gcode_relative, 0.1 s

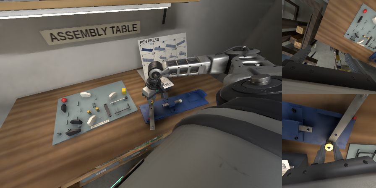R 330 -305 909, 0 0 -100, -7 100 0, 24. L 437 362 1250, 0 0 -100, 0 -100 0, 110. Base. Head -38 48. Camera 102 -49 1344, 53 -41 -74, -62 -79 0

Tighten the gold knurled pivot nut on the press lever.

T1 G91 G1 X0.0 Y0.0 Z0.0 A0.0 B0.1 C-12.2 S0.3
